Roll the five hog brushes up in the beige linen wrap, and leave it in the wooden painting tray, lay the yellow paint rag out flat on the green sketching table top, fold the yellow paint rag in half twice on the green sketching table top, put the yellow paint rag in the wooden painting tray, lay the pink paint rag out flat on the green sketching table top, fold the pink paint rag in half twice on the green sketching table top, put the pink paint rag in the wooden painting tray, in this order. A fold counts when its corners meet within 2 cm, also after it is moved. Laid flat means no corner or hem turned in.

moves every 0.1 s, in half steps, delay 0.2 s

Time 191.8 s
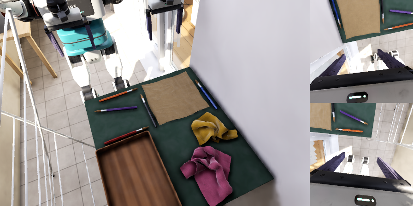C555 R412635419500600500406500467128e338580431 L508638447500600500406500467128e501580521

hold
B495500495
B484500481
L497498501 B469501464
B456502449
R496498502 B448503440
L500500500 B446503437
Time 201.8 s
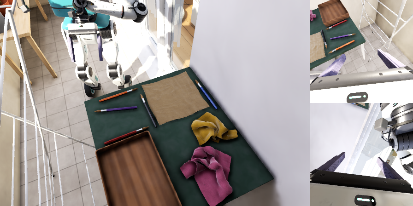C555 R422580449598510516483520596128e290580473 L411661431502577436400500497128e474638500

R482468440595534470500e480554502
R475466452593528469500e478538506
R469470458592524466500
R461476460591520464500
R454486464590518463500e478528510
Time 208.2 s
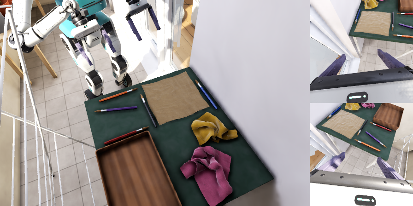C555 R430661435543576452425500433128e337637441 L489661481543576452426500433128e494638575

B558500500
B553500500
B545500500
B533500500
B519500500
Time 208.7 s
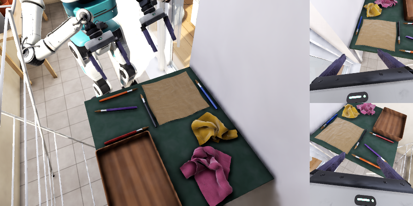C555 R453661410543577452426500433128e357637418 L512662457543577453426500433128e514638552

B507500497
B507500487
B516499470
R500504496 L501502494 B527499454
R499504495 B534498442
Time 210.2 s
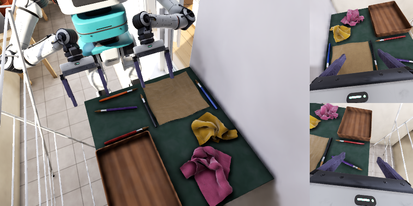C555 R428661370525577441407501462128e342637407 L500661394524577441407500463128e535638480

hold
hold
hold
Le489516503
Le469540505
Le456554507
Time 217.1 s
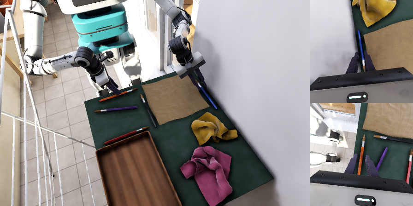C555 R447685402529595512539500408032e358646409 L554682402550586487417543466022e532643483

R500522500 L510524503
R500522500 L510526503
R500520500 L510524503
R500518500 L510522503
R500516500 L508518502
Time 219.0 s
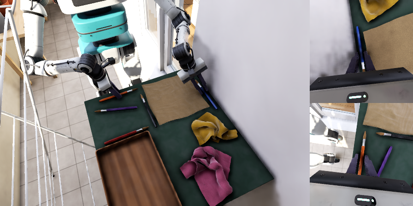C555 R447694402529595512539500408024e357648411 L558692403550586487417543466022e532645486

L503510502
hold
hold
R501490498 L497500501
R501478498 L492488498
R500472500 L485476494
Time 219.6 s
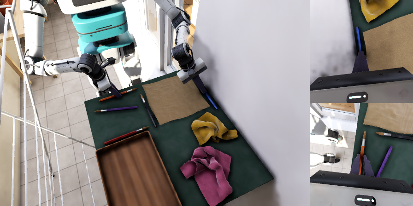C555 R447694402529595512538500408012e357648411 L558692403551585487417544466000e532645486

R500470500 L484468493
R500472500 L485470494
R500476500 L489476496
R500486500 L492486498
hold
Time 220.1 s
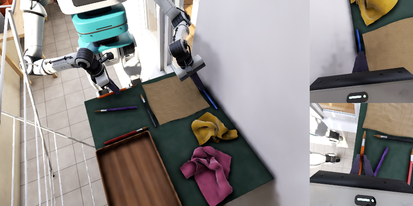C555 R447686402529595512539500408012e358646409 L554685402551585487417544466000e531644483

hold
hold
hold
Le482518499
Le465532496
Le461534495
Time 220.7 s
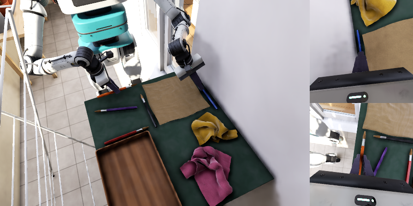C555 R447685402529595512539500408012e358646409 L554684402551585487417544466000e531644483

Le459532494
Le468524495
hold
hold
R502500501500502500500
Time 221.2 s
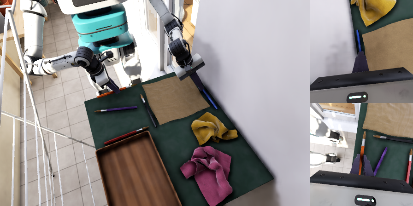C555 R447685402529595512538500408012e358646409 L554684402550586487417544466000e522652481

R508496498504514500500
R516492493507526500500
R521488489509532501500
R522486490509534501500
R523486488509532501500
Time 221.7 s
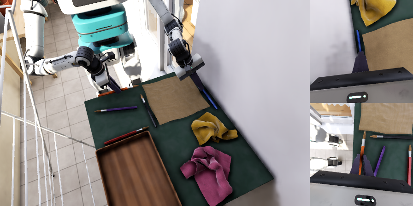C555 R449684401530595512526504403012e360646409 L554684402550585487417544466000e521652481

R526486488509532501500
R527484486509532501500
R529486487509532501500 L502500501499500502510
R529488490508532498500 L502502501501498505507
R528490489507534500500 L504506500504496509510
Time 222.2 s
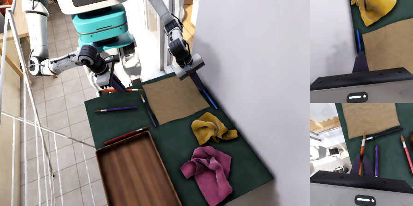C555 R456680398533594510495513401012e367647409 L554684402550585487417544466000e521652481

R528492489509534501500 L504506500506496510500
R529494490510532499500 L508506502506496510515
R531498491507532497500 L508508502504498509500
R534500490506530494500 L509508501504498509516
R536500491507530492500 L508508502506496510500
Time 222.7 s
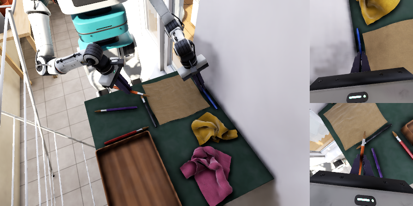C555 R464678395536593507465521409012e374647409 L555686402543590492414538465012e522650478

R537502492507532492500 L505508503506496510500
R539504493506532494500 L505510503
R541502494506530494500 L506512501
R541502494506530494500 L508514502
R542502492504530493500 L506514501
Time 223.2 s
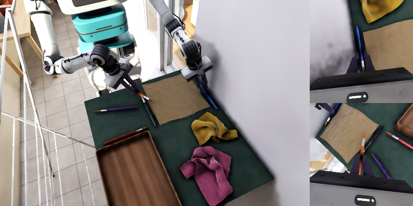C555 R474678392542591502443528423012e381649413 L557688403537593496413533464020e522648476

R539504493504530493500 L505516503
R538502495507532492500 L503514502
R534502494507532492500 L503512502
R531502495506530494500 L502510501
R526502495506530494500 L502508501
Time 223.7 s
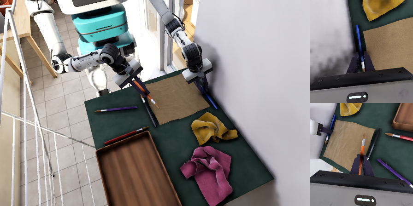C555 R486679390547588493424537447012e388651417 L559692403537593496413533464020e522649477

R522502494506530494500 L502508501
R514502497502518497500
hold
R501500498500500500500
hold
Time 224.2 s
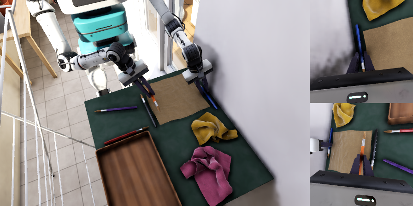C555 R491680390549586486416542467012e394652421 L559693403537593496413533464020e522649478

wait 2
L500508500500500500497
L498508499
L497508498500500500495
L497508498503500499495
hold
L499506502500500500500
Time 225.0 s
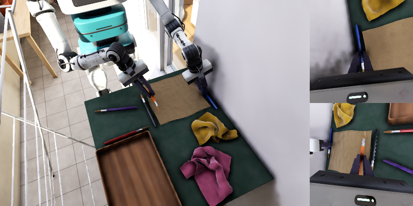C555 R491680389549586486416542467012e394652421 L558693403537593496413533464013e522649478

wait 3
L498506499500500500496
hold
hold
L499506502
hold
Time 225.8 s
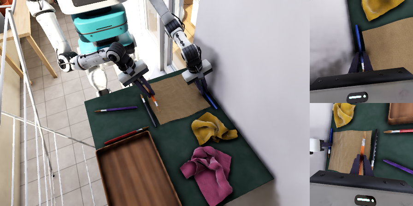C555 R491680389549586486416542467012e394652421 L558693403537593496413534464013e522649477

hold
L499506502502500501497
hold
hold
L496498500
L492488498
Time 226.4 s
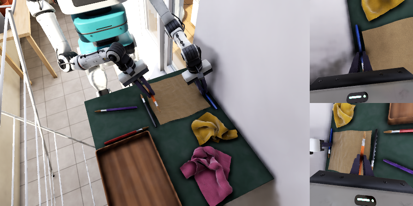C555 R491680389549586486416542467012e394652421 L558693403537593496413534464011e522649477

L490476497
L490472497
L492476498
L493480496
L495488497
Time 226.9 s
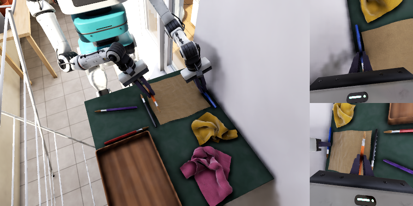C555 R491680389549586486416542467012e394652421 L556688402537593496413534464011e522649476

L498496499
hold
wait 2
R519512507
R538522514
R552528519
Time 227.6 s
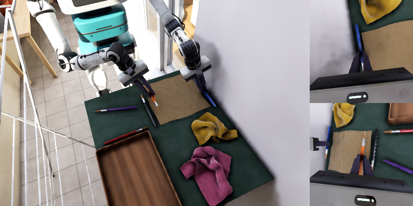C555 R492680389549586486416542467012e394652421 L555686402537593496413534464011e522648475

R553530520
R548528517
R537524513
R521520508
R511518504
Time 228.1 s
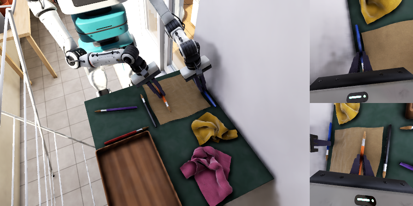C555 R504687394548586486415542467012e403650425 L555686402537593497413534464011e522648475

R505516503
R503510502
hold
R500502500500500500510
R500500500500500500508
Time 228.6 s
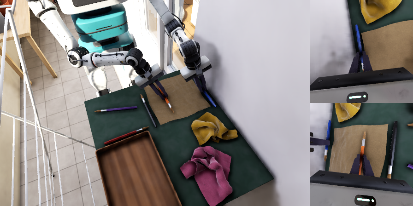C555 R507692395549586486416542467012e405650427 L555686402537593497413534464011e522648475

hold
R500500500
hold
hold
hold
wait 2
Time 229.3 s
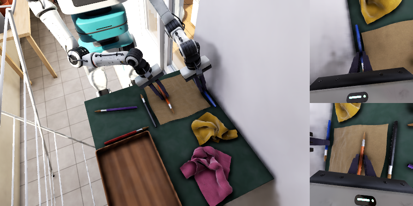C555 R507692395549586486416542467020e405650427 L555686402537593497413534464011e522648475

R492482498500500500505
R483464497500500500510
R477460496
R474464494500498500500
R466472494498486503500
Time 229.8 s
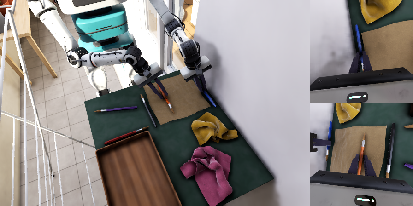C555 R506688395549586486416542467020e404650426 L555686402537593497413534464011e522648475

R458484492495474509500
R450490491492468509500
R442490489492468509500 L497500501
R434492486494468510500 L487498502498500503500
R432492485494466510500 L476496502496500507500
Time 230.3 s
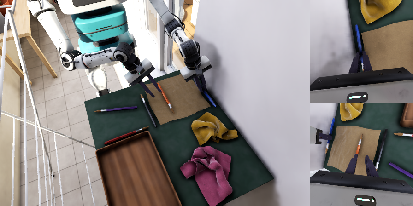C555 R495681393547588490421537452030e397650421 L555686402537593496413533464011e522648475

R431494482492466509500 L460494504498500508500
R434496482492468509500 L446492505498502508500
R437498484494468510500 L432488504498502508500
R444500485494468510500 L427488505498500508500
R451502485490470508500 L425488502497500510500e498502503
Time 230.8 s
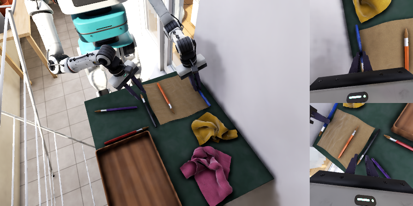C555 R477679388541591497437526427030e385649413 L547685403532595494411528464011e519650476

R455504485491470504500 L426490500497500510500e528482507
R456508488492470502500 L437494500498500508500e530480504
R457512486492472502500 L446498496498500508500e514488497
R460514485491472504500 L456502492e498496492
R463514487491470504500 L465506489
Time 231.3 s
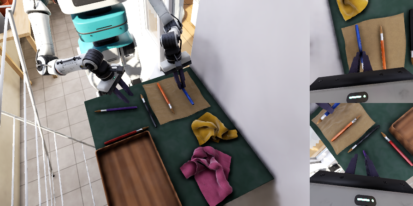C555 R463680385536593501460516410030e374646409 L527682403525596491409520464011e521650477

R463514487492470502500 L469514489501502503500
R465514489492472502500 L474518489
R467514490492472502500 L477518491
R471514490490472501503 L481516493
R475512492490472501500
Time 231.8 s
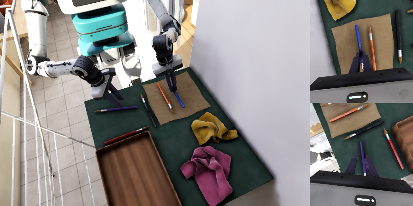C555 R453684381533594503487508401030e365645407 L517685401522597490408517464011e518650474

R478508494491474504500 L497502501
R487504495493484503500 L500500500
R497502498499494502503
R500500500
hold
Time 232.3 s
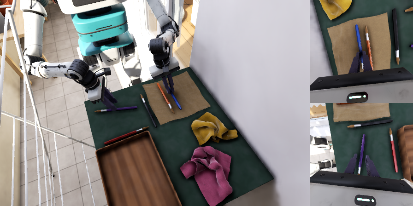C555 R446686379531595503510499401033e360643407 L515687400522597490408517464011e516651474

hold
hold
hold
R500508500 L498502499495500513497
R500514500 L494504499490500524497
R500518500 L496504500488500528504
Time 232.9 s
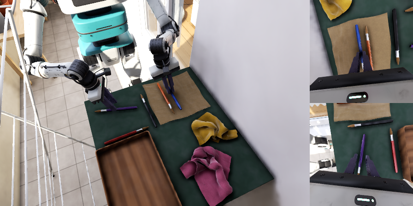C555 R446687379530595503510500401033e360643406 L515687400521597490408516465011e516651474

R500520500 L497502498487500530500
R500522500 L497502498489500531500
R500520500 L496502500489500531500
R500514500 L496502500489498531500
R500510500 L496502500488500528500
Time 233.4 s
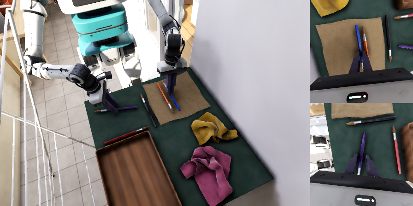C555 R446692379530595503510500401033e360645408 L514688399493598479408486464011e518654481

L495502497488500528500
L495502497489500526500
L494508499494500518500
L497514498
L496514500
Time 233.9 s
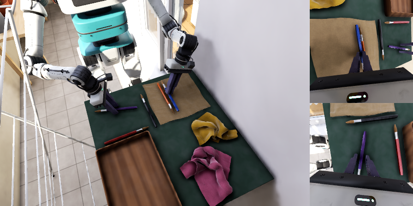C555 R446694379530595503510500401033e360645408 L512688399470590469414460467011e518657487

L496512500
hold
L500502500
R500500500500500500494 L500500500500500500510
L500500500500500500507
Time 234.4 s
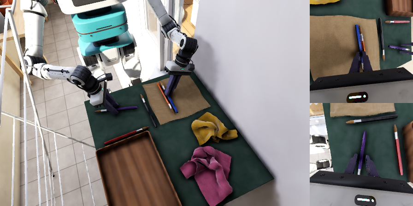C555 R446694379530595503510500401033e360645408 L511691399468589469416458467011e517658488

hold
hold
hold
R500500500500500500494
hold
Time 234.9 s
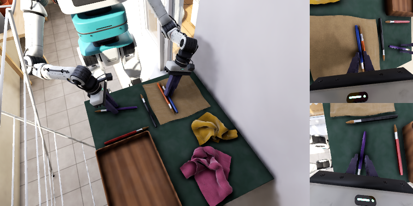C555 R446694379530595503510500401027e360645408 L511691399468589469416458467018e517658488

R500500500500500500494
hold
R500500500500500500494
hold
hold
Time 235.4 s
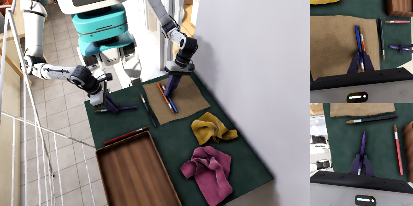C555 R446694379530595503510500401013e360645408 L511691399468589469416458467018e517658488

hold
R500500500500500500496
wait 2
R498490499 L500486500500500500503
R498480499 L500474500500500500504
R497474498 L501470498
R496474500 L500476500
R496478500 L498484496499498490500
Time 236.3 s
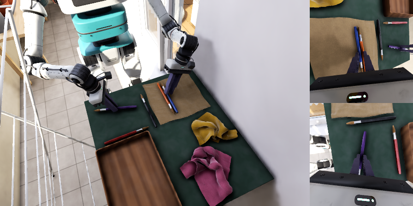C555 R446691379530595503510500401012e359645408 L511687399468589469416458467018e517657487

R497482498501502498500 L493492489501498479500
R497486498505512499500 L482496480503498476500
R494492499510522499500 L474496473503498476500
R495496501511526497500 L467496466501498475500
R493496500511528497500 L460496462501498475500
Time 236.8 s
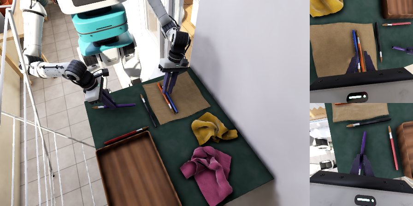C555 R445686378531595504504503400012e359643407 L508684396481593469411471465022e517656484

R492498502511528497500 L456498460501498475500
R492498502511528497500 L456498460503496476500
R492498502511528497500 L459498464503496476500
R492498502513526498500 L461498468501498475500
R492498502513526498500 L467498473500498477500
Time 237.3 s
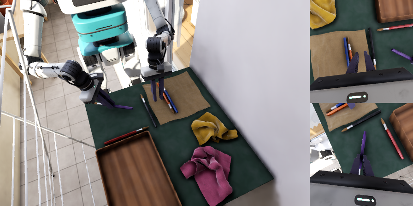C555 R443685379535593505478513403012e357646409 L498683385505596471408493462022e510653472

R492498502511528497500 L473500479502498478500
R495498501511528497500 L478506487501500487500
R497498501510526499500 L481512493
R499498502507514500500 L484520495
L484524495
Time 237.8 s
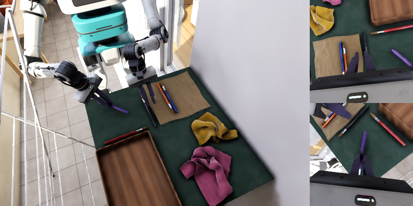C555 R441684379539592506454524414012e354648412 L490684379523593472408511461022e501650462

R498500499500500500500 L487526495500500500500
L490522497
L494512499
hold
hold
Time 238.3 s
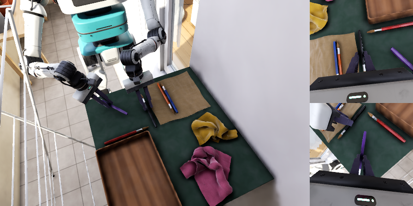C555 R440684379539592506451526417012e354648412 L486690378523593472408511461022e498651463

hold
L500506500
L498512499
L497514501
L496510500
L497506501
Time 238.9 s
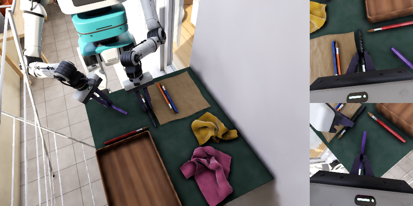C555 R440684379539592506451526417012e354648412 L486692378522593472408511461022e498652463

hold
hold
L500500500500500500494
hold
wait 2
L500500500500500500494
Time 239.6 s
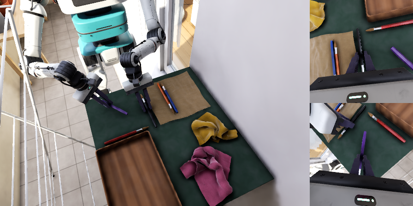C555 R440684379539592506451526417012e354648412 L485693378522593472408510461022e498652463

hold
L500500500500500500496
hold
L500500500500500500496
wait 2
L503480502
L507462504
L509458505
